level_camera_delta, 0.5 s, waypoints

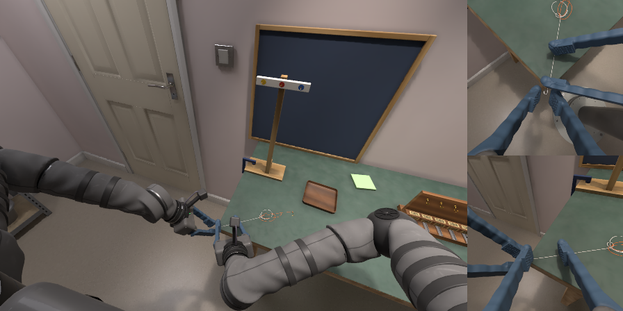R -21 611 323, -15 53 84, 97 -6 22, 46. L -76 630 317, 53 84 16, 28 0 -96, 16. Camera 633, 0 68 74, 100 0 0

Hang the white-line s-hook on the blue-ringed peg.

R500501500500500500501 L501499499500500501500
